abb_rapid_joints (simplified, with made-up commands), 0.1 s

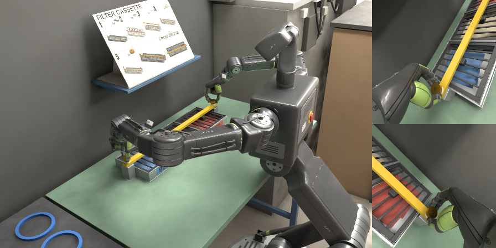R joints 84 76 -84 117 64 -61 43, 476 -318 98, 1 1 -100, 100 8 1, 23, tips 15 28 124, 24 66 125, 6 66 124, -10 42 56, -22 41 51. L joints 105 61 -112 89 108 -46 -18, 547 301 100, 0 1 -100, -77 63 0, 23, tips 16 -28 124, 24 -65 125, 6 -66 125, -10 -43 56, -22 -42 51. Torso joints 363. Base. Camera -327 1231 915, 47 -74 -48, -86 -51 -5
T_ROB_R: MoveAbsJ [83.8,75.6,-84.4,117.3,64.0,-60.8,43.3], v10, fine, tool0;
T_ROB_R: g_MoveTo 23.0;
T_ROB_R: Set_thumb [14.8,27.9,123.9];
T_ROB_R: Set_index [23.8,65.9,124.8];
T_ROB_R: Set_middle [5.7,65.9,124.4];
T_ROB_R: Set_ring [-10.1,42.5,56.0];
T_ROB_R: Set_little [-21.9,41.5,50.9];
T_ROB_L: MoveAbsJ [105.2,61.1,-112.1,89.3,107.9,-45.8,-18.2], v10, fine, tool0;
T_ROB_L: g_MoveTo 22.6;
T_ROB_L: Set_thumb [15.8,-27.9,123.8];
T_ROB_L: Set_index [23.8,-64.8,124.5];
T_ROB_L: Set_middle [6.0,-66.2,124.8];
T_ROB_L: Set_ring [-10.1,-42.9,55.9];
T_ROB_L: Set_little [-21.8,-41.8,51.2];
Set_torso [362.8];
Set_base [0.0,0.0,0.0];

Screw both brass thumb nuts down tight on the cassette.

T_ROB_R: MoveAbsJ [83.6,73.9,-84.1,118.8,58.7,-66.5,54.8], v80, fine, tool0;
T_ROB_R: g_MoveTo 7.9;
T_ROB_R: Set_thumb [18.4,50.5,116.0];
T_ROB_R: Set_index [22.2,55.5,121.7];
T_ROB_R: Set_middle [5.2,57.0,120.5];
T_ROB_R: Set_ring [-10.2,42.7,55.8];
T_ROB_R: Set_little [-21.2,40.7,51.5];
T_ROB_L: MoveAbsJ [102.1,59.6,-108.7,84.0,116.4,-50.5,-33.6], v300, fine, tool0;
T_ROB_L: g_MoveTo 7.9;
T_ROB_L: Set_thumb [15.8,-52.1,115.4];
T_ROB_L: Set_index [22.2,-54.6,121.2];
T_ROB_L: Set_middle [5.9,-54.7,120.4];
T_ROB_L: Set_ring [-10.2,-43.2,55.5];
T_ROB_L: Set_little [-21.4,-41.7,51.2];
